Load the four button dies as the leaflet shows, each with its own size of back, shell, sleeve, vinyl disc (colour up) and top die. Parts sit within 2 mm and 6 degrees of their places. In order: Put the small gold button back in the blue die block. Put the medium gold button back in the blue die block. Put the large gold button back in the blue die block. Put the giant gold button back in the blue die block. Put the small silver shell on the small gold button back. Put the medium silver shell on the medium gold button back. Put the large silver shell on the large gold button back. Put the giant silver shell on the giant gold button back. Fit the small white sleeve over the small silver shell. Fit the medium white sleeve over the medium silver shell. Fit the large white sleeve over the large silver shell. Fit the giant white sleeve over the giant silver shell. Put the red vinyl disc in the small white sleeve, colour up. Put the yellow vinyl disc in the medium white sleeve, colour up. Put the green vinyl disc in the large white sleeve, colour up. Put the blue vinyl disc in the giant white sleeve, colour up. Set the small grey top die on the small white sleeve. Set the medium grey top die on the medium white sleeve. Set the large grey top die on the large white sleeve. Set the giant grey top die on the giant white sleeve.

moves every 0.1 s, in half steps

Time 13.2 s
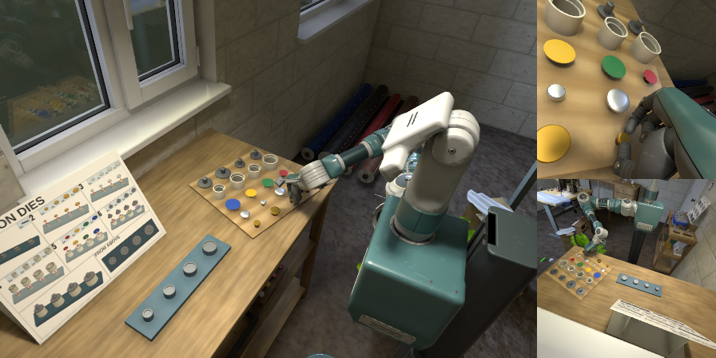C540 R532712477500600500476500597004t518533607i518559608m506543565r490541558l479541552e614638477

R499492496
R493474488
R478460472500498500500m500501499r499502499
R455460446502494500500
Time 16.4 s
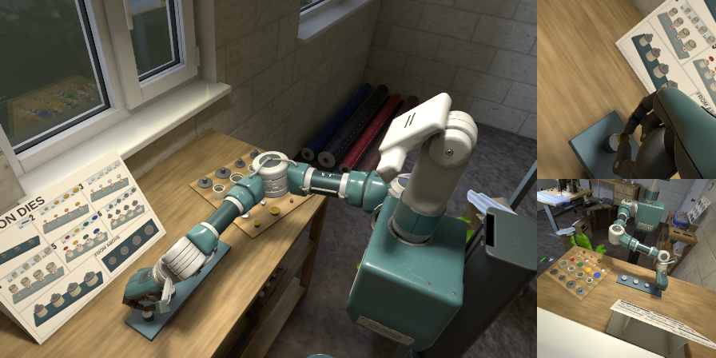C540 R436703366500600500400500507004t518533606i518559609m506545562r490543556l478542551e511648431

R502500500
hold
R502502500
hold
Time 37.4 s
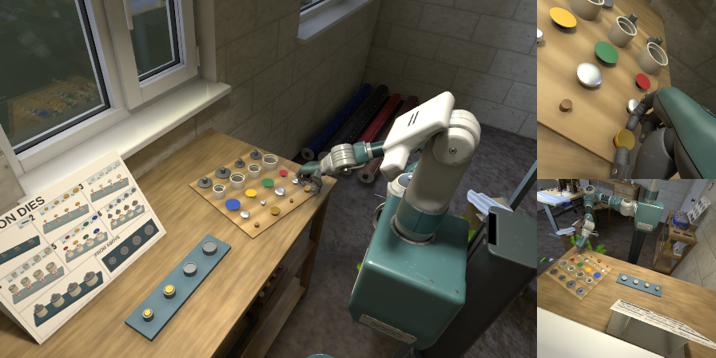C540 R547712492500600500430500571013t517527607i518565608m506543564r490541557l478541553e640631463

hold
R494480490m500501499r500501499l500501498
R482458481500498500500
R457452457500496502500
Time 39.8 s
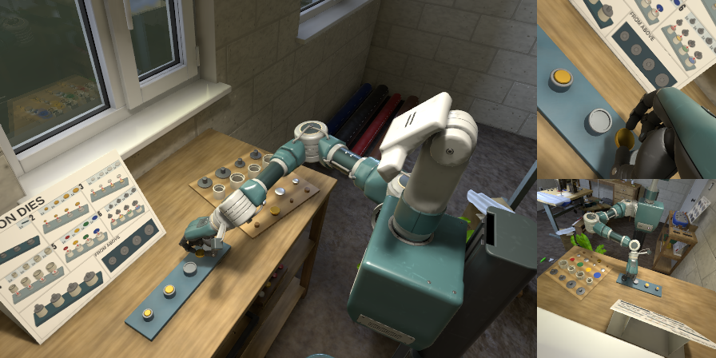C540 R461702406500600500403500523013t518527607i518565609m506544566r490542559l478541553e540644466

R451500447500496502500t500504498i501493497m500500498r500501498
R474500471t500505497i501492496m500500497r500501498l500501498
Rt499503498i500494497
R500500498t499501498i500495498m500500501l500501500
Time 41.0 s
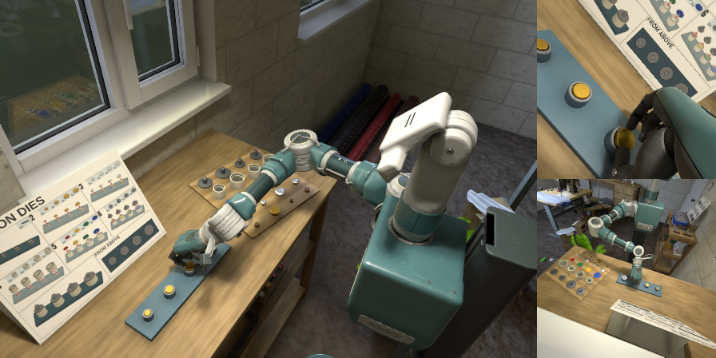C540 R456709401500600500402500522013t517527606i517565609m506544566r490542559l479541553e533649460

hold
hold
hold
Rt500501500i500498499
R500498498t500499500i500499500
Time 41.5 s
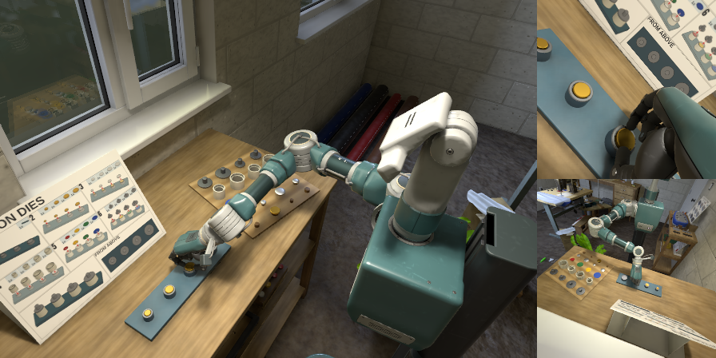C540 R456709401500600500402500522013t517526606i517565609m506544566r490542559l479541553e533649460

Ri500501500
Rt500498500i500502500
Rt499497500i499505500m500500501r500500501l500500501
Rt499495500i499507499m500499504r500498503l500499502
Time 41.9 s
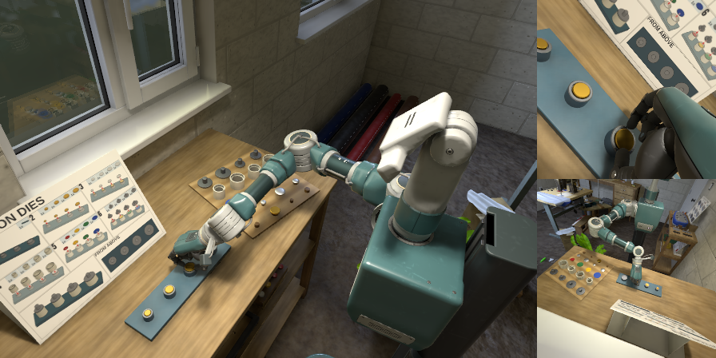C540 R456709401500600500402500522017t517524606i517567609m506544566r490542559l479541553e533649460

Rt499497500m500499505r500499505l500499504
Rt500499500m500500505r500499505l500499504
R502496499t500498500i500503500m500500504r500500504l501499504
R511484507t500497500i500503500l500500502
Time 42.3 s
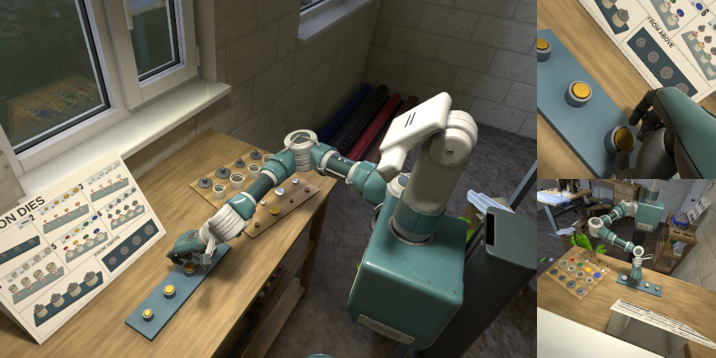C540 R456708401500600500402500522023t516521606i517574608m506544573r490540565l479539559e533649460

R521470517
R542468539500504500500m500500501l500500501
R562478560500508500500
R575488573500512500500
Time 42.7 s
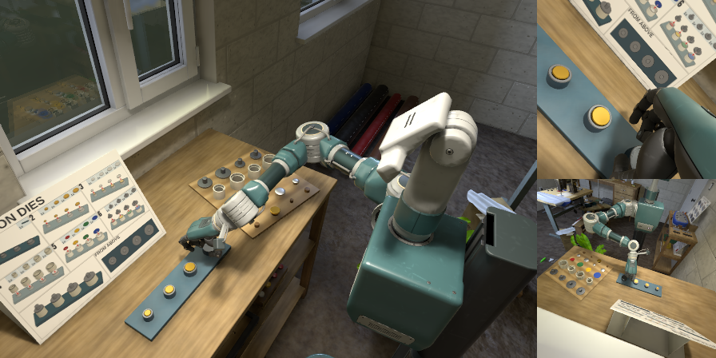C540 R466703411499600499403499525026t516518606i517575608m506543574r490540566l478539560e541645467

R579492574500514498500
R579496574502514499500
R577498574502514499500
R579498574500514498500
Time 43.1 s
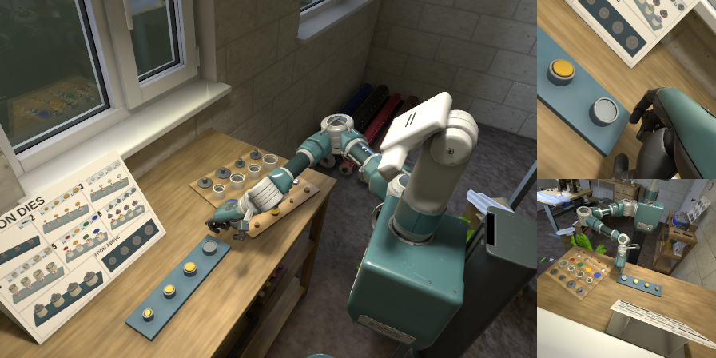C540 R482702427499600500406499535026t516518606i517575608m506543574r490540566l478539560e560644476

R579498574500514498500
R579500574500514500500
R577500574500514500500
R577500576500514498500
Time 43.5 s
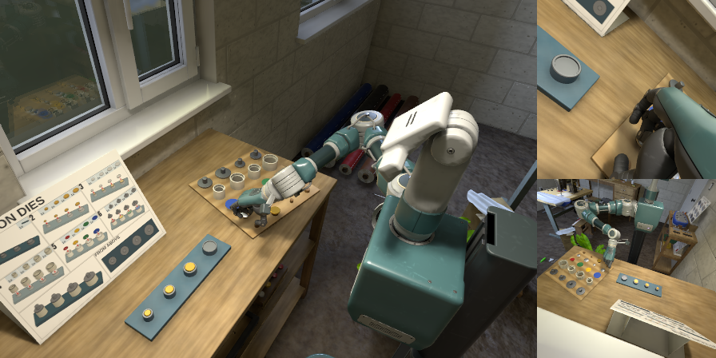C540 R498703442499600500410500544026t516518606i517575608m506543574r490540566l478539560e583642481

R577500576500514498500
R577502574500514498500
R574504569502514500500
R560506558502510500500
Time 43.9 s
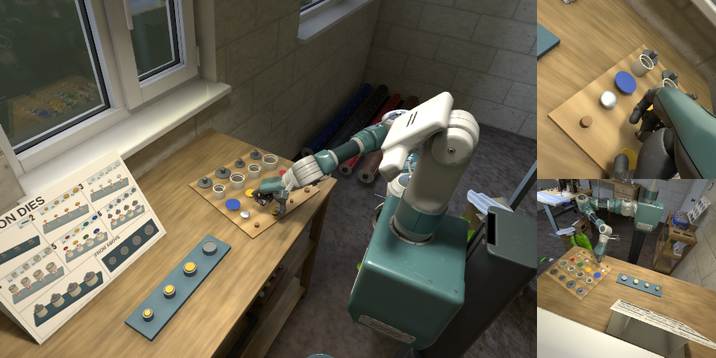C540 R513703458500600500415500553026t516518606i517575608m506543574r490540566l478539560e606639479

R546508542
R525506523500502498500
hold
hold
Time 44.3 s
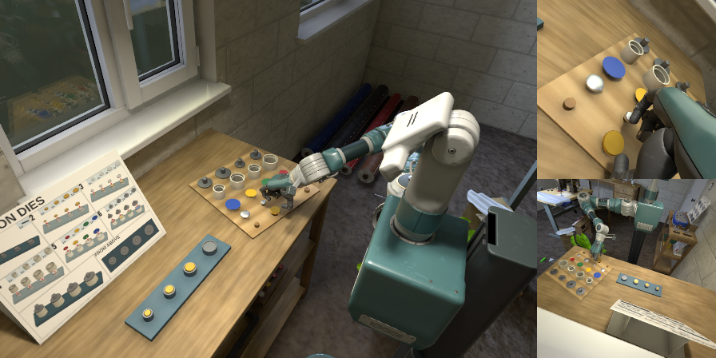C540 R517704462500600500416500554026t516518606i517575608m506543574r490540566l478539560e614637477

hold
hold
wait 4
R500512498
R502526499
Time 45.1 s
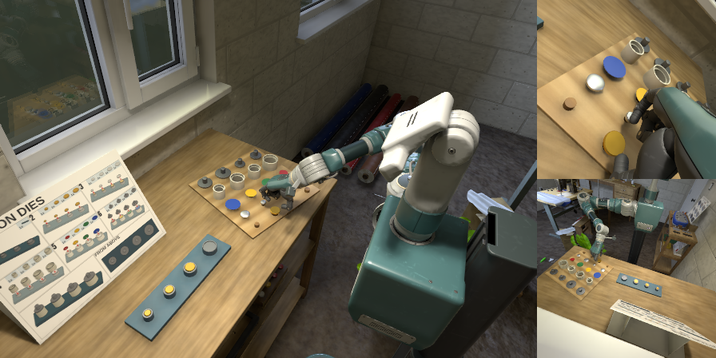C540 R517706462500600500416500554026t516518606i517575608m506543574r490540566l478539560e614637477

R502530499
R502526499500502500500
R501520496
R501516496
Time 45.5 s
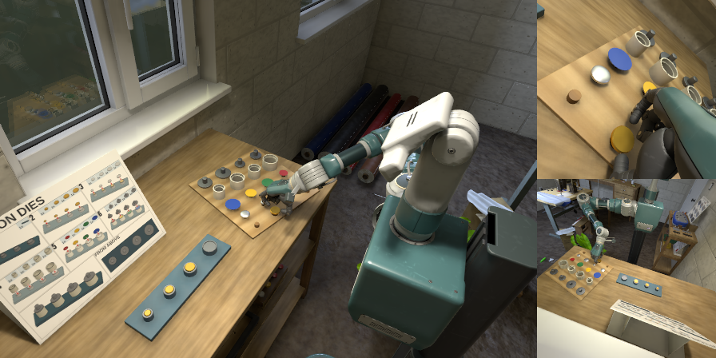C540 R517711462500600500416500555026t516518606i517575608m506543574r490540566l478539560e612639477

R500508498
hold
R500500498
Rt500502500i500497500
Rt500505500i500495500
Ri500495500
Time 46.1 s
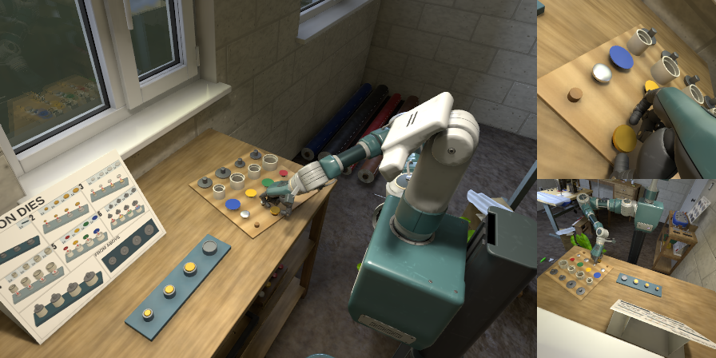C540 R517712462500600500416500555025t516519606i517574608m506543574r490540566l478539560e612639478

Rt501503500i501495500
Ri501495500
Ri501495500
Rt500501500i500499500
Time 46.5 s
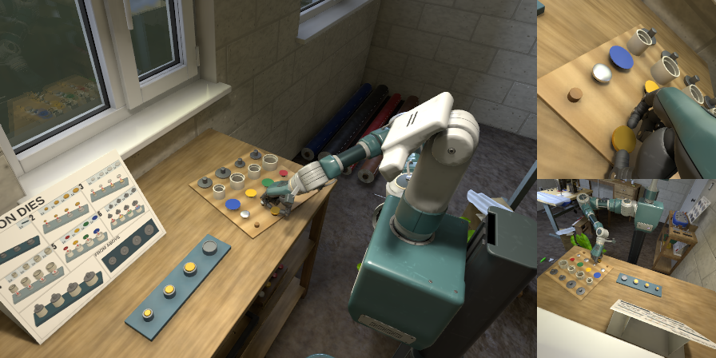C540 R517712462500600500416500555018t517523606i517568608m506543574r490540566l478539560e612639478

Ri500499499l500500499
Rt500504498i500497498m500500497r500500498l501500498
Rt500505498i501494498r500500497l501500497
Rm500500497
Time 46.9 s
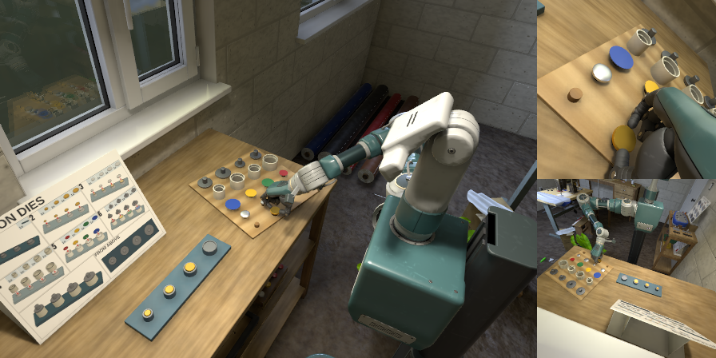C540 R517712462500600500416500555017t517524607i517568608m506544572r490540563l479539557e612639478

Rt500506498i501492497m500500497r500500497l501500497
Rm500500497r500500497
Rm500500497l501500498
Rm500500497r500500497l500500498
hold
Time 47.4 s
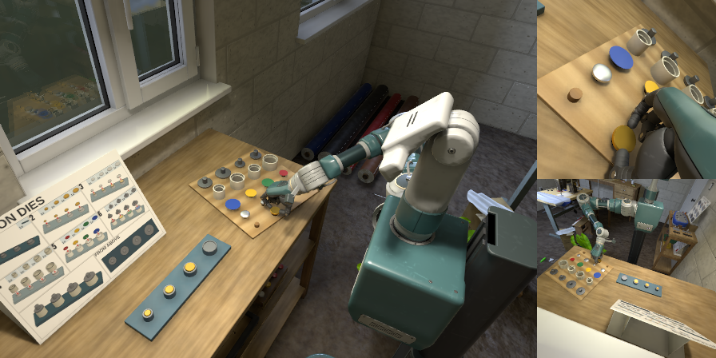C540 R517712462500600500416500555017t517524607i517568608m506544567r490540560l479539554e612639478

Rm500500497r500501497l500500498
hold
Rm500500497l500501498
Rm500501498r499501499
hold
R499496496
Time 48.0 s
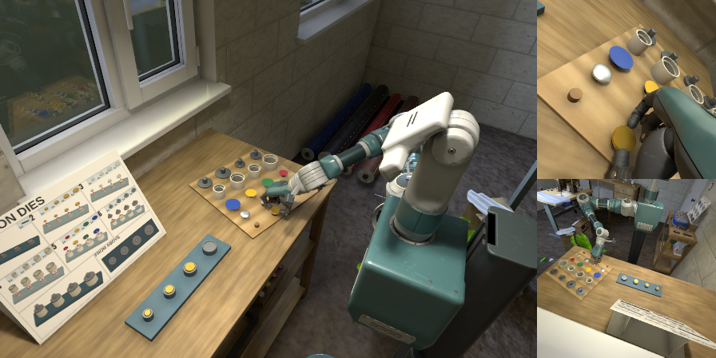C540 R517712462500600500416500555017t517524607i517568608m506545563r490542557l479540551e612639478

R494478492r500501499l500501500
R483460484500498500500
R459454464500494502500e460494511
R435462443500490500500
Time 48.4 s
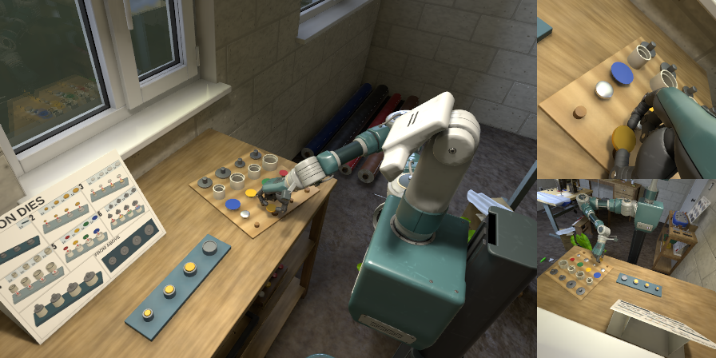C540 R512705457500600500415500553017t517524607i517568608m506545563r490542556l478541551e609638479

R418474431500488500500
R415486426500486500500
R415492426500484500500
R415494426500484500500
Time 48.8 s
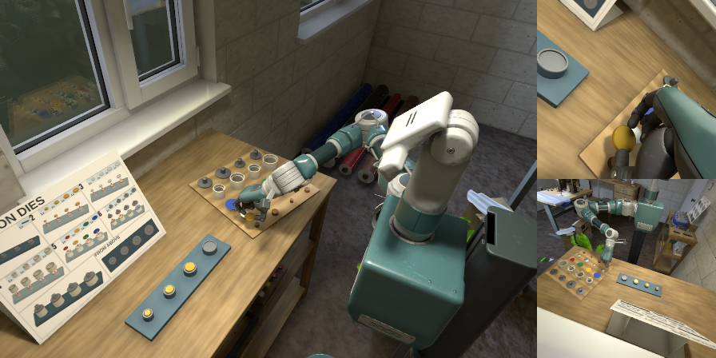C540 R497702445500600500411500545017t517524607i517568608m506545563r490542556l478541551e586640481

R415498426500486502500
R415498424500486502500
R417500425500484502500e397504475
R418500429500486502500
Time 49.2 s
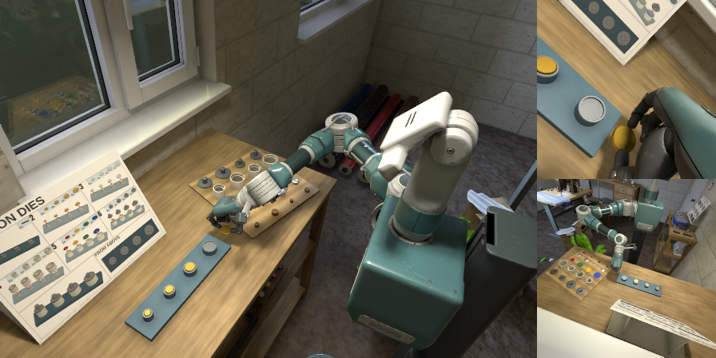C540 R479702430500600499406500535017t517524607i517568608m506545563r490542556l478541551e563643477

R432502441500490500500
R449500455502492500500
R473500475
hold
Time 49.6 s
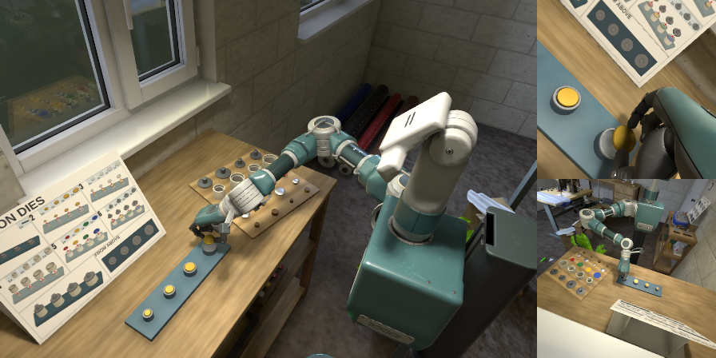C540 R468702421500600500404500529017t517524607i517568608m506545563r490542556l478541551e550643472

hold
hold
hold
hold
R499512496
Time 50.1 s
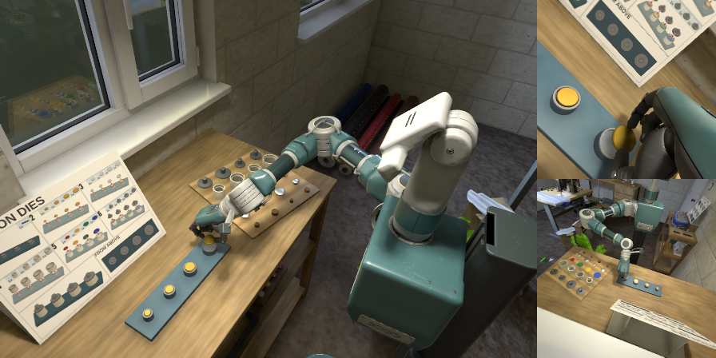C540 R468702421500600500404500529017t517524607i517568608m506545563r490542556l478541551e550643472

R499526496
R501530496
R500522498
R501514496
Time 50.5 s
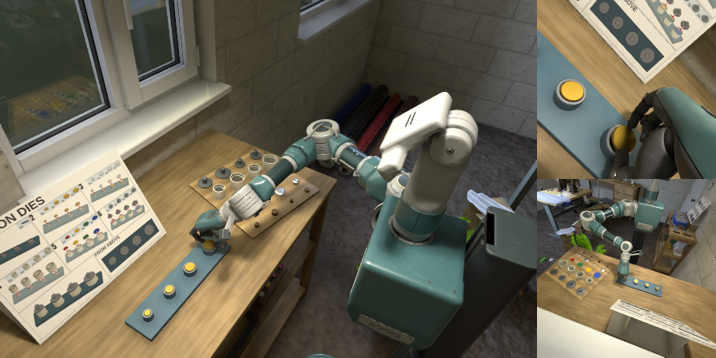C540 R467708421500600500404500529017t517524607i517568608m506545563r490542556l478541551e550646472

R501510496
hold
hold
hold
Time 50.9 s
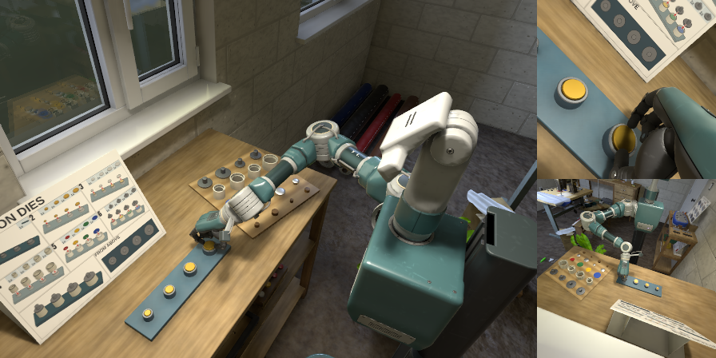C540 R467709421500600500404500529017t517524607i517568608m506545563r490542556l478541551e550647471

R502498499t500503499i501496499
Rt499500500i500499500
Rt500499500i500501500
R500498498t500498500i500502500
